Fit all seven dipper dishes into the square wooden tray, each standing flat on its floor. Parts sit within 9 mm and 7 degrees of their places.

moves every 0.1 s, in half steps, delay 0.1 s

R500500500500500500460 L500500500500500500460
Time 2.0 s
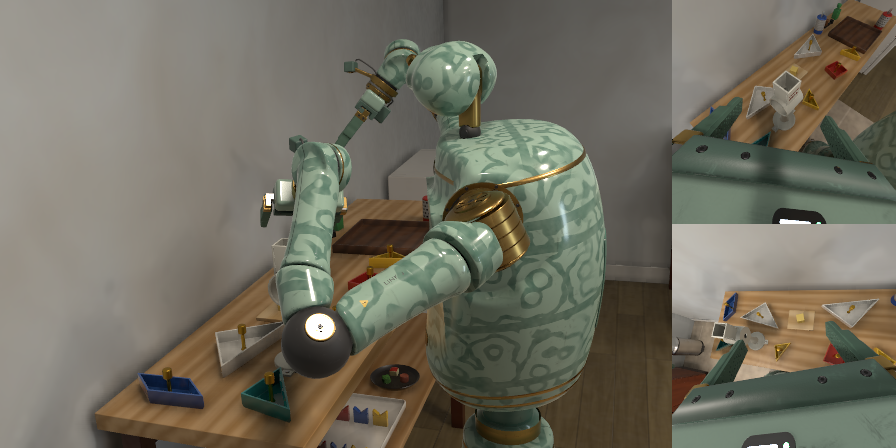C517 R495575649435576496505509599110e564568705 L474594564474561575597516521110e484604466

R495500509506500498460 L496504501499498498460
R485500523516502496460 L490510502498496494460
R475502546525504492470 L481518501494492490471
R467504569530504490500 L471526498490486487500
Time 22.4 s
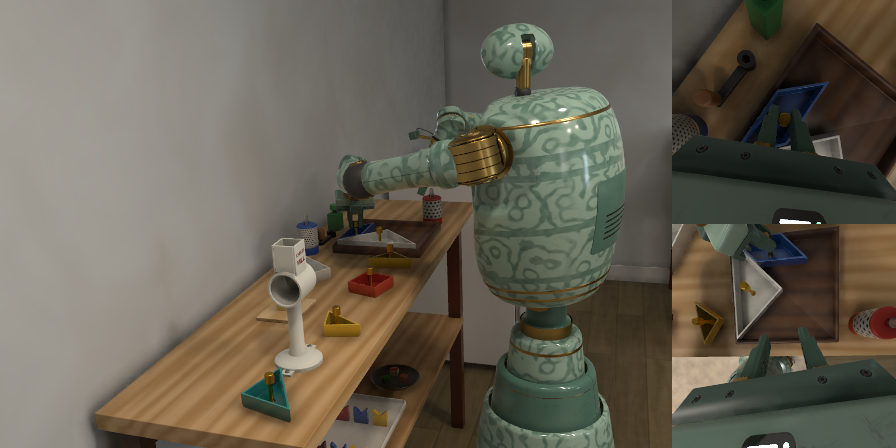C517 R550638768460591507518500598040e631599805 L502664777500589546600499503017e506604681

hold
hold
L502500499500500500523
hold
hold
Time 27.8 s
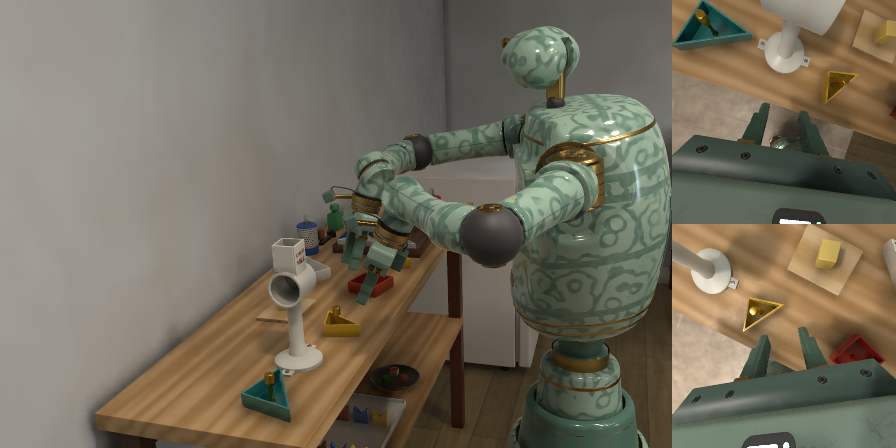C517 R494645636469595490468500595040e541596707 L499639580459591510521499598040e553587509

R464524437499500498500 L424480412499478503500
R469532444499500498500 L412486421499480503500
R473536455 L405492430499482503500
R483536474500500500500 L400500439499482503500
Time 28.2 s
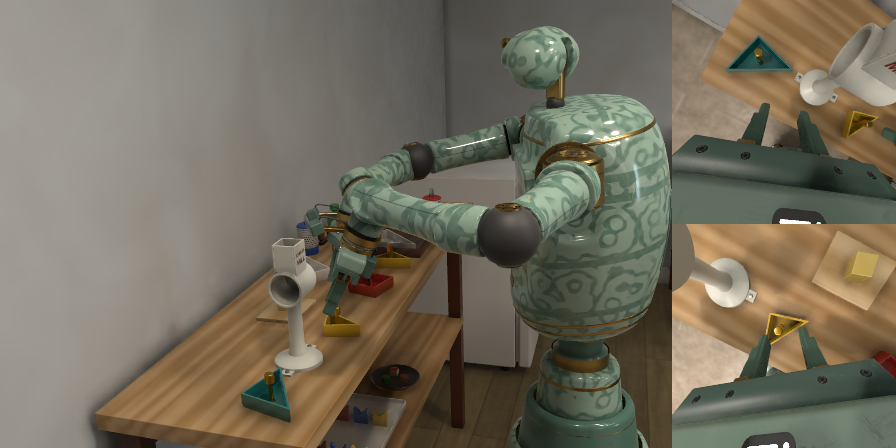C517 R486651623471595490468500595040e540599691 L481637562457590503506499600040e555586508

R494530491 L397506446499482503500
R500518500e499502498 L397524453499484503500
R500506500e498492501 L407542462499488503500e454514542
L442560478499492503500e468522532
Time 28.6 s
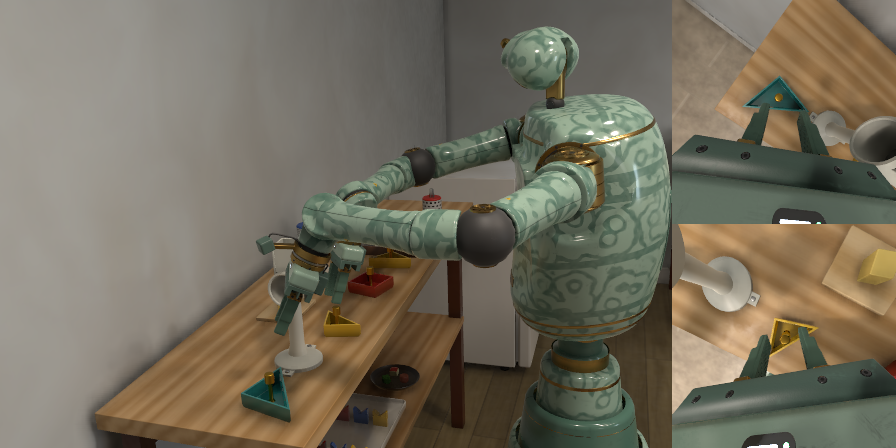C517 R486656622471595491468500595040e540600689 L459642551457590498494499600040e545589516

L475568493e485526517
R503500501 L496560500
L499546503
L499526503
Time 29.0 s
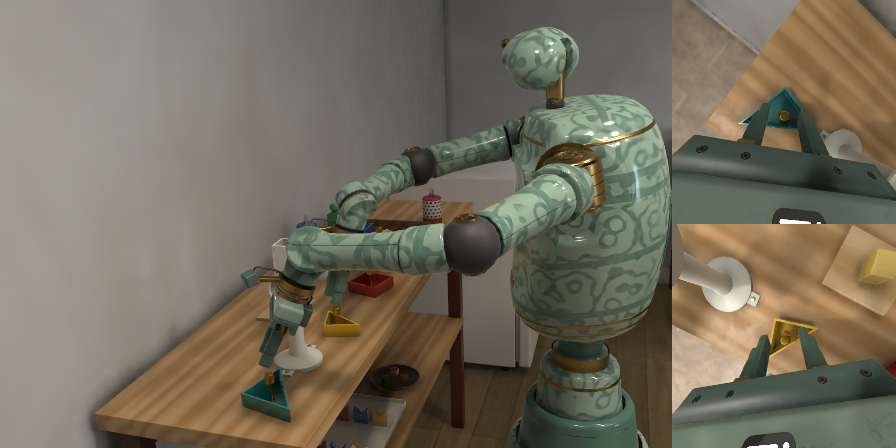C517 R486656622471595490468500595040e540600689 L456655550456590497493499600040e543594519

L501512502
hold
hold
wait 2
R506506500 L501504504498500501500
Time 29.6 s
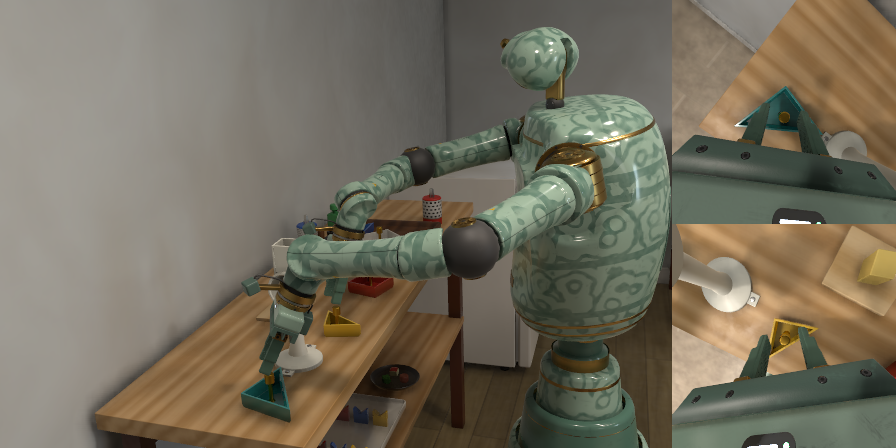C517 R485656622471595490468500595040e540600689 L456657550456590497493499600040e543594519

R508514499 L500512506
R506522500 L500522506
R503530501 L501530502
R502532499 L500532500
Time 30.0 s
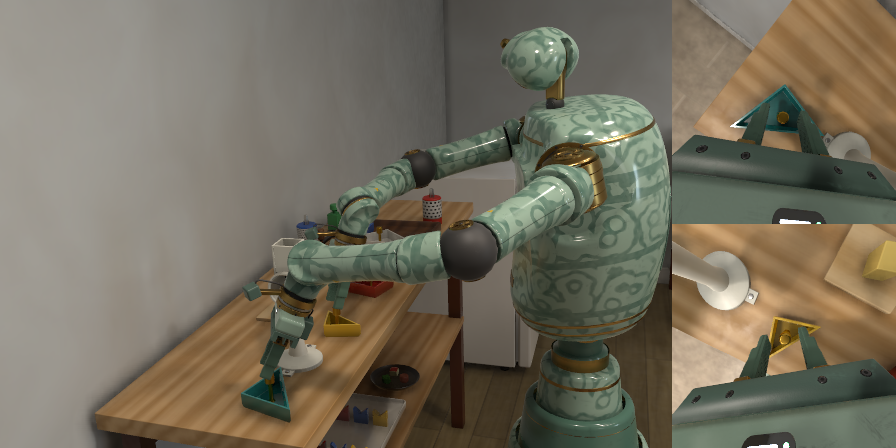C517 R487661622471595490468500595040e540602689 L456661551456590497493500600040e542596520

R502530499 L503528501
R501520502 L503518501
R500508500 L500508500
R502502499 L500502500
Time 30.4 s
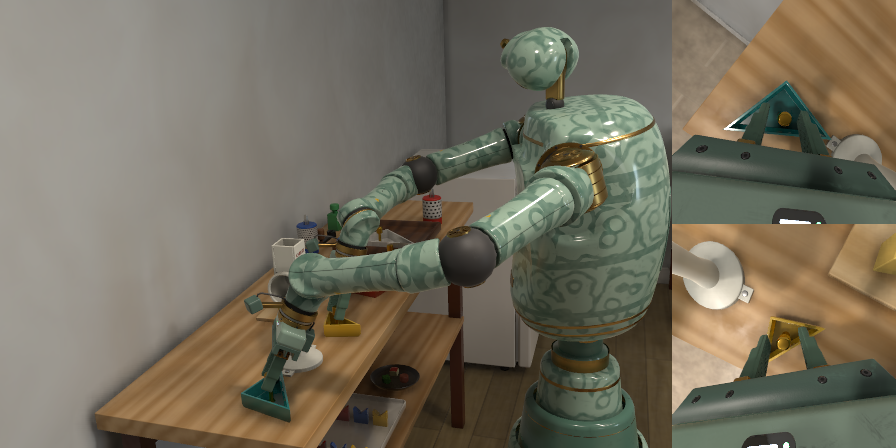C517 R486665622471595490468500595040e541605688 L456666551456590497493500600040e542598521

L502500499
hold
hold
R500498500500500500460 L500498500500500500460
hold
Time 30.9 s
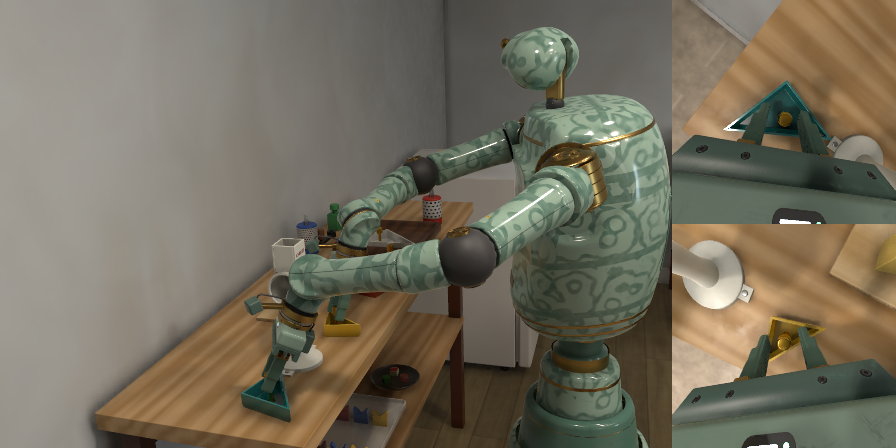C517 R487666622471595490468500595039e541605688 L456666551456590497493500600026e542599521

hold
hold
L503496501
R503488501 L503484501
R503476501 L500466500
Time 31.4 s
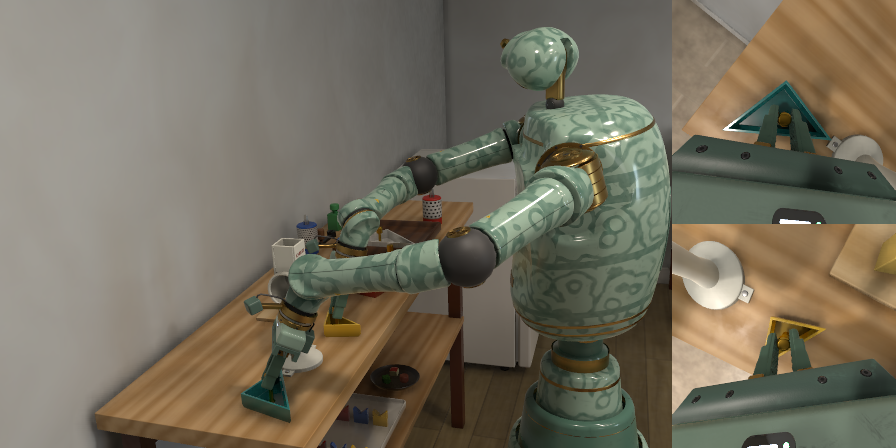C517 R487665622471595490468500595017e541605689 L456666551456590497493500600017e542598521

R500462500 L502444499
R501452502 L503428501
R506444510500502500500 L503418501
R511440522500504500500 L503412501
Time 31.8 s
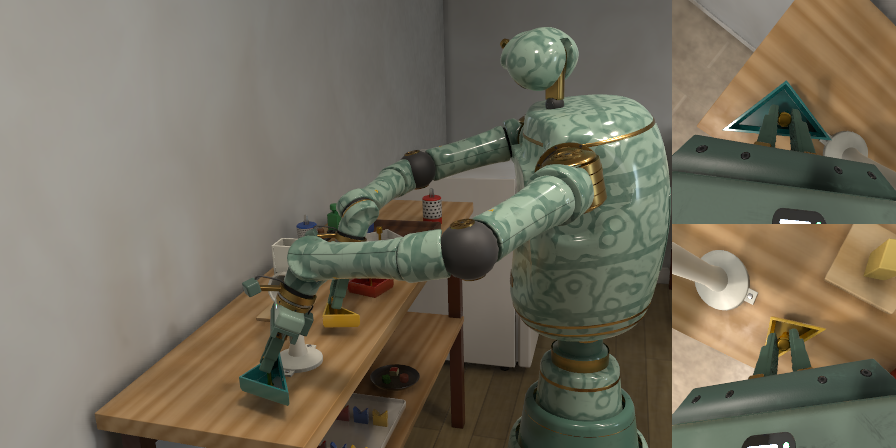C517 R487657622471595490468500595017e540599691 L456653551456590497493500600017e543592519

R516444541500506500500 L503410501
R523454558500508500500 L501410504
R527462569499510498500 L501410504
R529468572499510498500 L501408504
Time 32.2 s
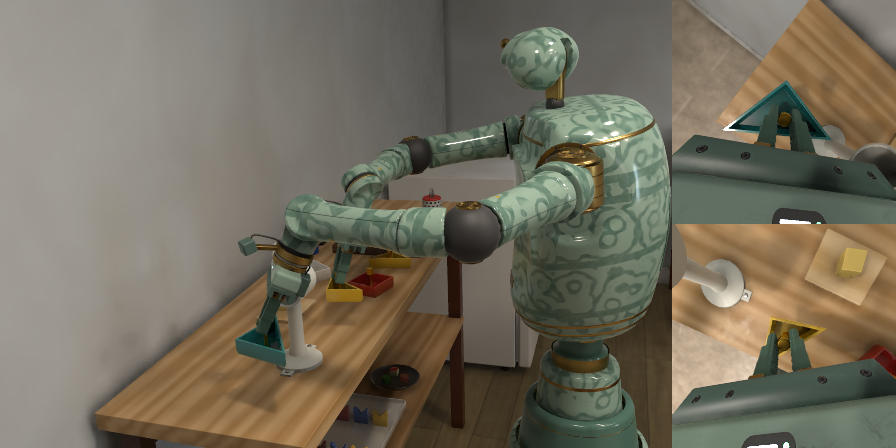C517 R490646632470595492473500596017e540593704 L456634551456590497493500600017e543585518

R530472574500510500500 L503408507500502500500
R530474574502510499500 L503410514
R532478575501512497500 L505408524500504500500
R530480576500512500500 L509408533499506503500
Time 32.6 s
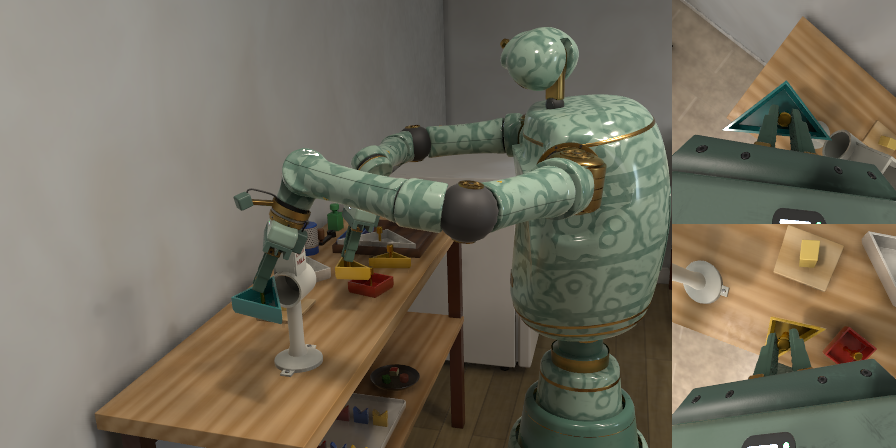C517 R497640648469595494481500598017e543589720 L456615554456590497494500600017e542576520

R530480576500510500500 L513410549499510503500
R530482576499510498500 L518414566500512500500
R531484578501512497500 L525428585500516500500e488454530
R532484580502512499500e543498565 L536446600500520500500
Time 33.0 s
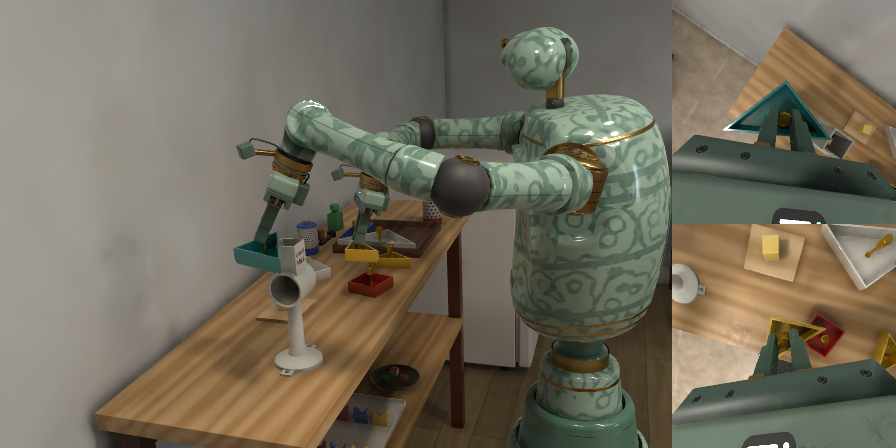C517 R503636665469595496489500599017e551587735 L459596566455589501502500600017e539567526

R530484576500510500500e547500563 L546470604500524500500
R530486576500512500500 L557494604500524500500
R530486576502512499500 L563522598500524500500
R530486576502510499500 L569540591502524499500
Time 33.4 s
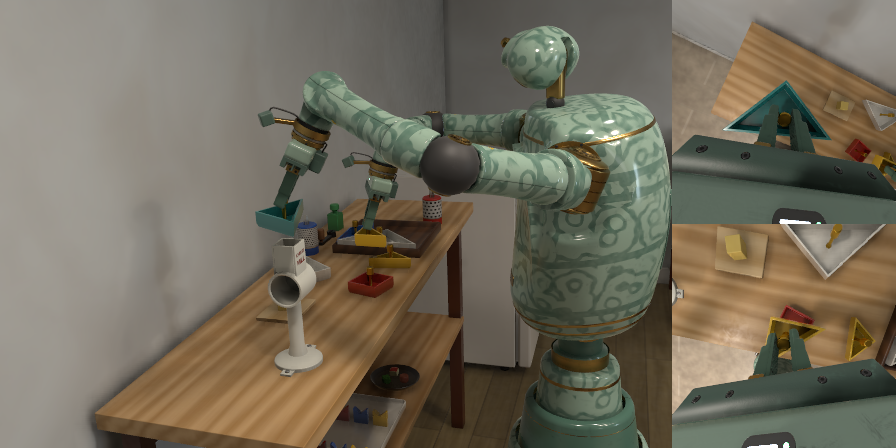C517 R509633682469595499497500600017e562586748 L469591588456589508520501598017e537564530

R532486575500510500500 L572554579501522497500
R533486577500512500500 L573568570501520497500
R531488578500512500500 L569580559502518499500
R530490574500510500500 L564586548500516500500
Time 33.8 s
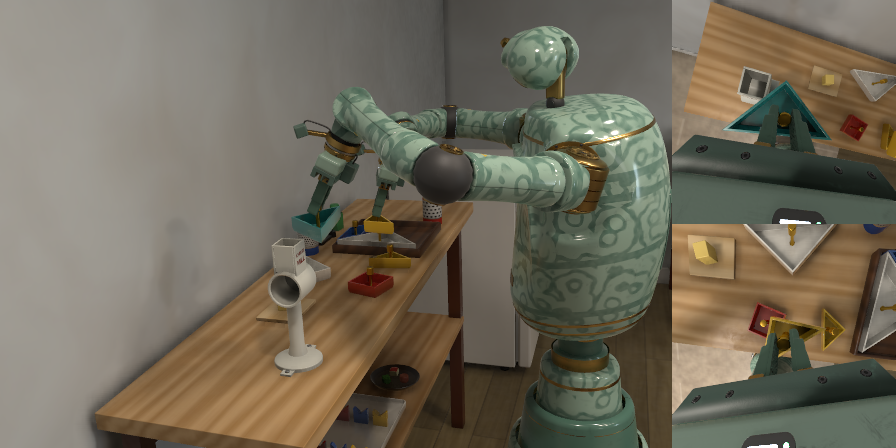C517 R516630699469595502506500600017e575585759 L485604605458589515535500594017e535571531

R527490567502510499500 L558590537499514498500
R526492559502510499500 L549588530499512498500
R518494545 L537588522500508500500
R512496530500504500500 L529588514500506500500
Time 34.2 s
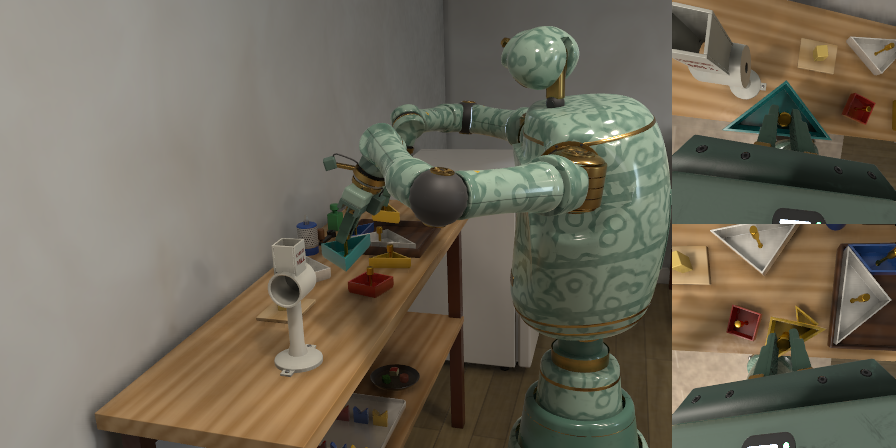C517 R521629713469595504513500599017e587584765 L496624613460589519544501590017e533580532

R508496514 L521578509
L512566504500502500500
L507550501500502500500
L504534500
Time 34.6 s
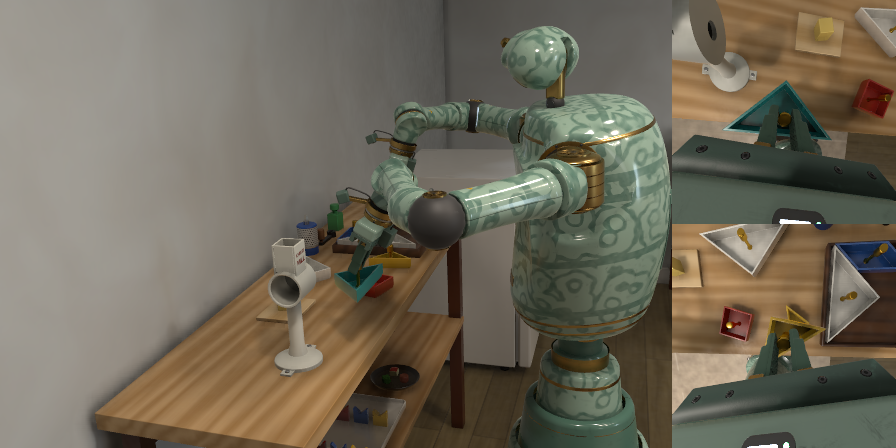C517 R522628715469595504514500599017e589584766 L500640615460589520546500589017e532589532

L502514499
L502502499
hold
hold
B500498499
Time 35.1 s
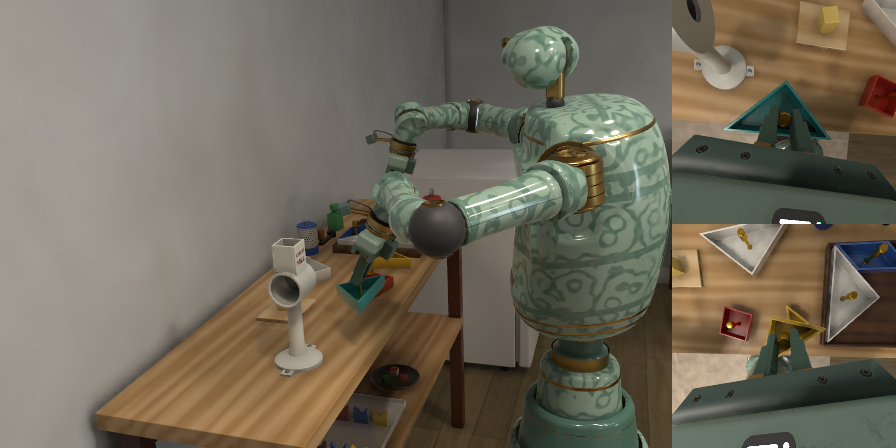C517 R522628715469595504514500599017e589584766 L500643615460589520546500589017e532590532

B502491497
B504482494
B505473491
B507464488
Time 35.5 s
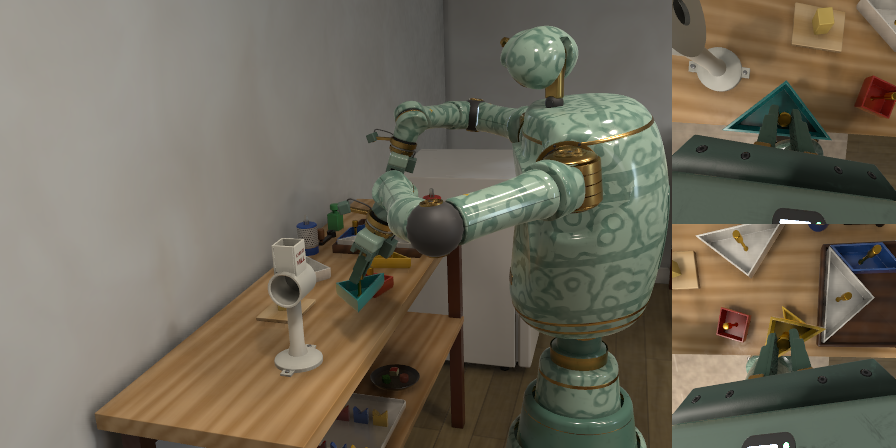C517 R523628722469595505515499599017e591584773 L500643622460589521547500588017e531590541

B508456485
R501500504 B509450483
B510445482
B511441481
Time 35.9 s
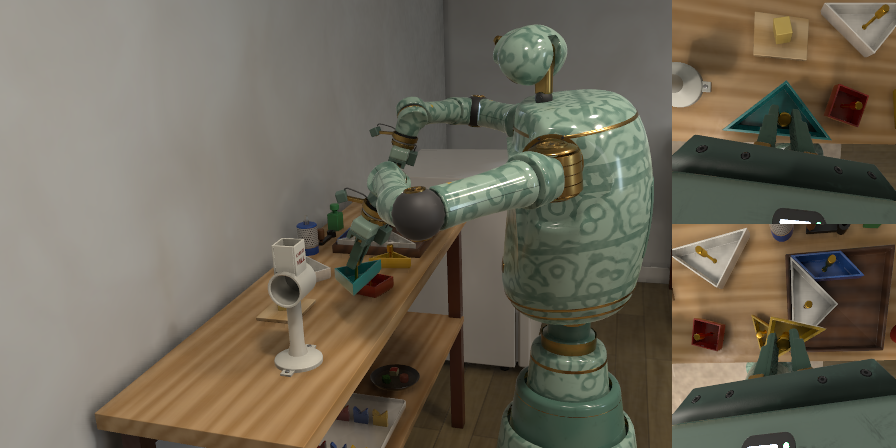C517 R527628747470595506520500598017e598584797 L499643648462589523551500586017e526590568

B511438479
B511437478
B512437479
B512439480
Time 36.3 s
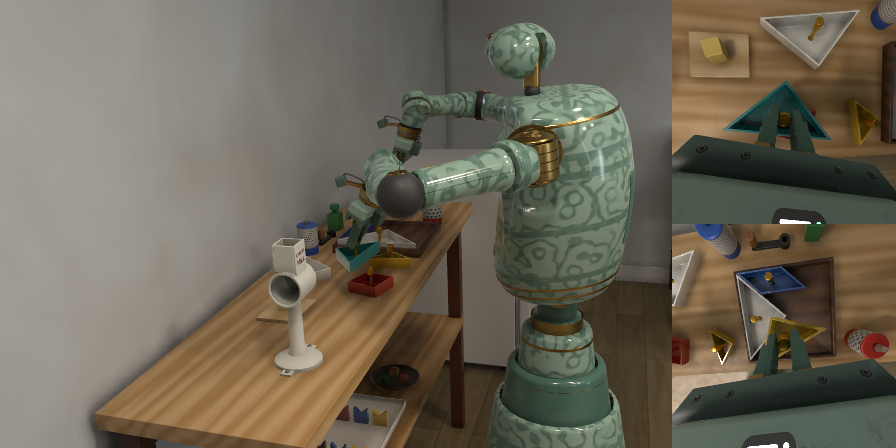C517 R534628781470595508526500597017e608584826 L500643684463589525557500582017e521590603

B510442481
B509447482
B509452484
B508459486
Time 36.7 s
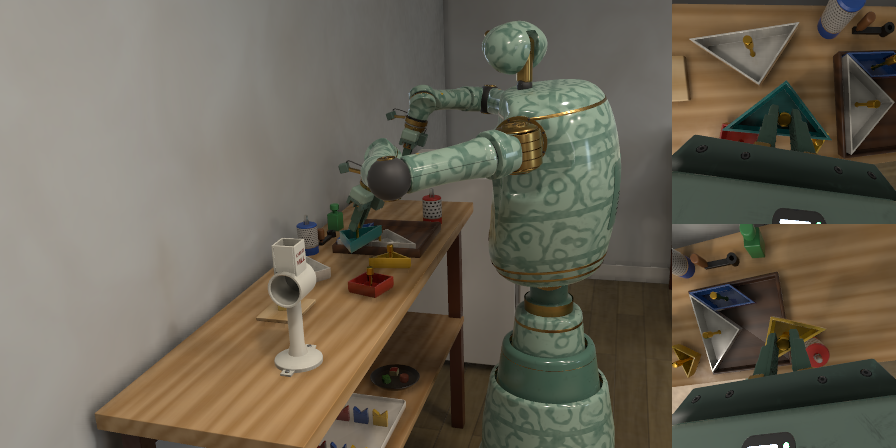C517 R543628811470595510531500595017e618584851 L502643716464589527561500579017e519590632

B506467488
B505476491
B503485495
B501494498
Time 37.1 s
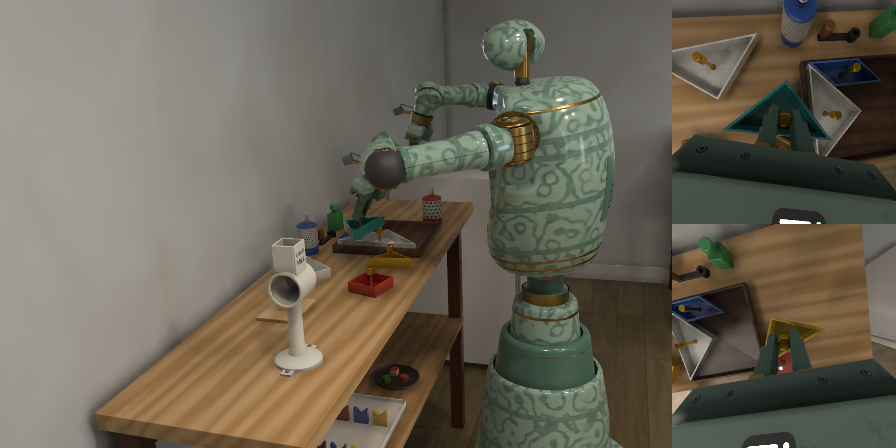C517 R548628827471595511535500594017e624584862 L505643734465589528564501577017e519590647

hold
hold
L504496522500506500500
L508492548500510500500
